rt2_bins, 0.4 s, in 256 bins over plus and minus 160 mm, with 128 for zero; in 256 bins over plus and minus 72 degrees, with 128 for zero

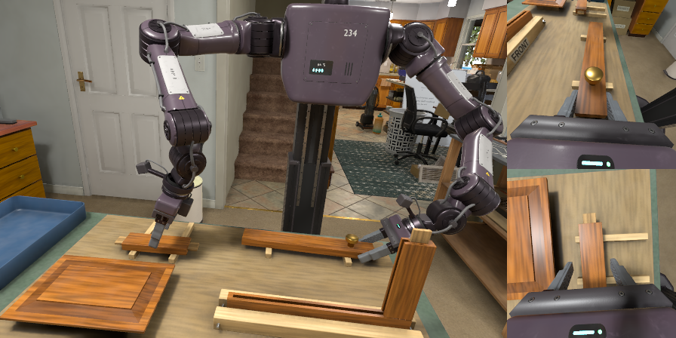R 451 -415 70, 0 -35 -94, -100 0 0, 70. L 408 85 35, -6 -81 -58, -100 7 0, 49. Base. Camera 1075 -174 495, -93 -4 -36, -6 100 5

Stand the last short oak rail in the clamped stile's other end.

0 127 120 104 128 128 128 186 128 128 128 128 128 128 165 128 128 128
